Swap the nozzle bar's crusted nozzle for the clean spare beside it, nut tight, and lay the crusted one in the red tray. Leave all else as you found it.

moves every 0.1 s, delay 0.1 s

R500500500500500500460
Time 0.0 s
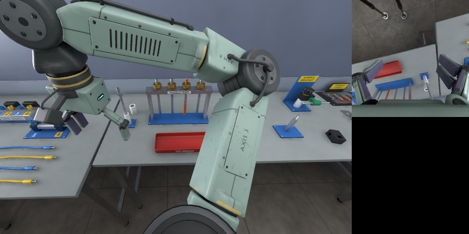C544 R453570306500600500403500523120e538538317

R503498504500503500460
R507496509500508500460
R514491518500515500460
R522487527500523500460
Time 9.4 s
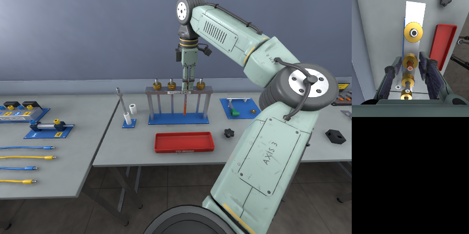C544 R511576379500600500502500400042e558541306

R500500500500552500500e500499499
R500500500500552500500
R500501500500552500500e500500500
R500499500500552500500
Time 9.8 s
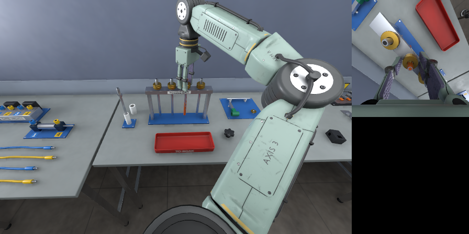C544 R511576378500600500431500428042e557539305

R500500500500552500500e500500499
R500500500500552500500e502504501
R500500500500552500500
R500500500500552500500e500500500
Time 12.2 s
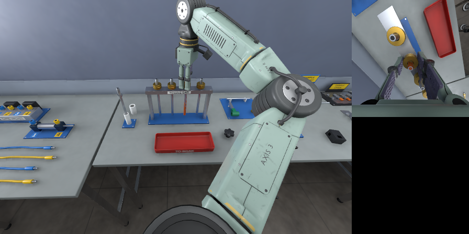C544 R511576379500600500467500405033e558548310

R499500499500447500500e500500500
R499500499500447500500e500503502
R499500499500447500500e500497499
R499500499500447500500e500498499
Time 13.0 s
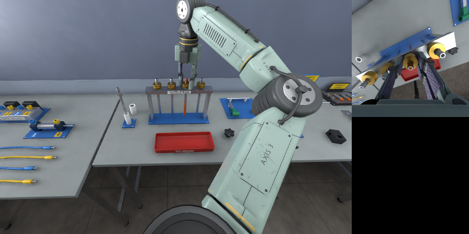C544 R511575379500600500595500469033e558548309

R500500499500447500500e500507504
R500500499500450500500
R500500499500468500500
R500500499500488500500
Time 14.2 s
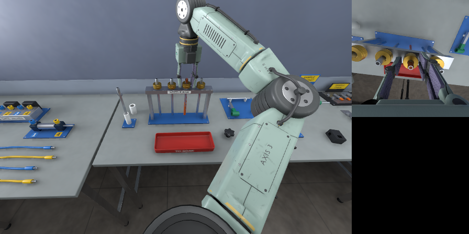C544 R511575379500600500600500508042e558549310

R500500500500554500500e500490495
R500500500500554500500
R501499500500553500500e499488494
R501500500500552500500
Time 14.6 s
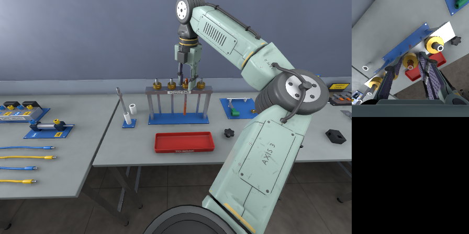C544 R511576378500600500575500434042e558545308

R500500500500553500500e498487494
R499500500500553500500
R500499500500553500500e498487493
R500500500500553500500e499494497
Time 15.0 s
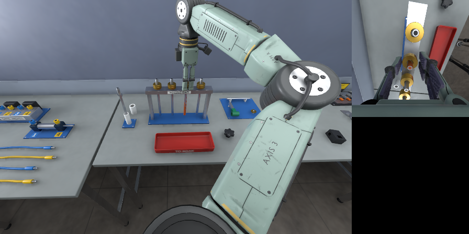C544 R511576378500600500506500400042e558540306

R500500500500553500500
R500501501500553500500e500500499
R500500500500553500500e501503501
R500500500500553500500
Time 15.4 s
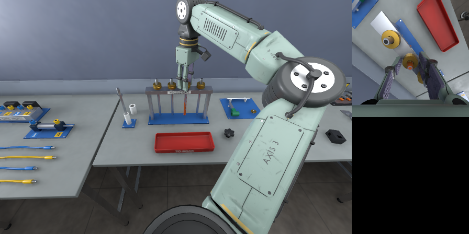C544 R511576379500600500433500425042e557538305

R500500500500553500500e500500500
R500500500500553500500
R500500500500553500500e500499499
R500499500500554500500e501503501
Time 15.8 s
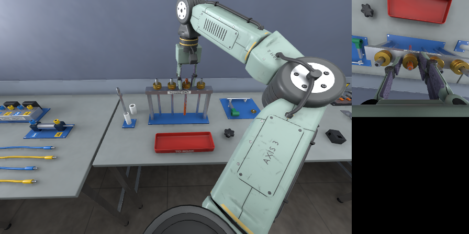C544 R511576379500600500400500495042e557538305

R500500500500554500500
R500500500500554500500e501502501
R500500500500553500500
R500500500500549500460
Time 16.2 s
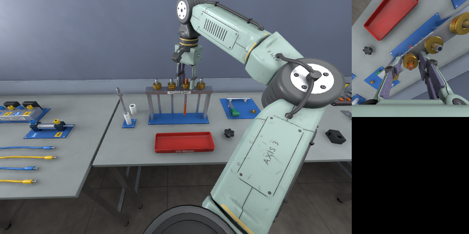C544 R511576379500600500426500568042e557538305

R500500500500533500460
R500500500500512500460e501506502
R501500500500483500462
R500500500500459500500
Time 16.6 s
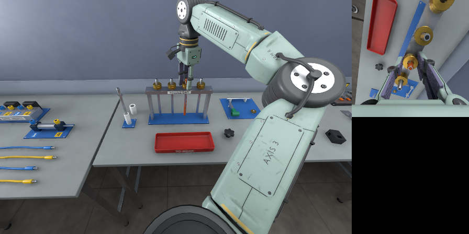C544 R511575379500600500454500589033e557538305

R500500500500448500500e502511506
R500500500500446500500e501508504
R500500500500446500500
R500500500500446500500e501510505
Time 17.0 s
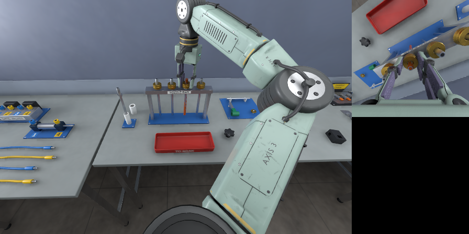C544 R511575378500600500406500535033e558543307

R500500500500446500500
R500500500500446500500e500509505
R499500500500447500500
R499500500500447500500e500503502
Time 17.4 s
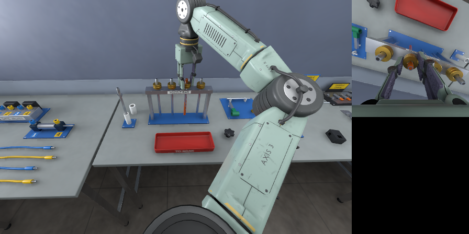C544 R511575378500600500410500457033e558547309

R499500500500446500500e500498499
R499500500500447500500e500494497
R499500500500447500500e500498499
R499500500500447500500
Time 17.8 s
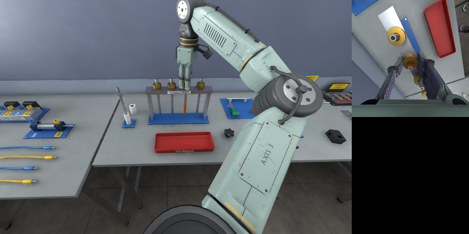C544 R511575379500600500467500406033e558548309

R499500500500447500500e500498499
R499500499500446500500e500495497
R499500499500447500500
R499500499500447500500e500501500
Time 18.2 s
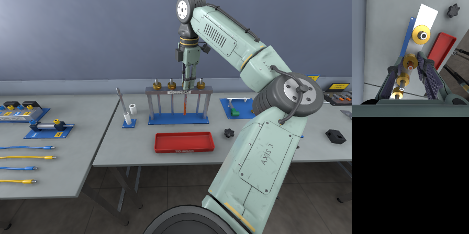C544 R511575379500600500544500410033e558547309

R499500499500446500500e500495498
R499500499500446500500
R499500499500445500500e500504502
R499500499500446500500e500496498
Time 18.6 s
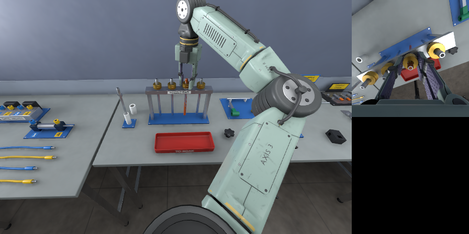C544 R511575379500600500595500468033e558548310

R500500499500447500500e501497498
R500500499500450500500
R500500499500469500500
hold
